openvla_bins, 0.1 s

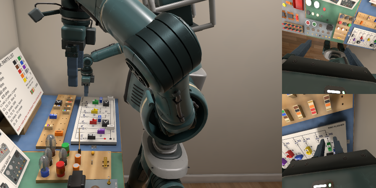R -334 -7 1316, -13 88 45, -13 -46 88, 28. L -166 -57 554, -13 88 45, -13 -47 87, 110. Base. Camera 724, 13 -88 -45

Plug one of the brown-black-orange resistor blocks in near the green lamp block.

108 127 129 128 128 128 64 128 128 128 128 128 128 255 128 128 128
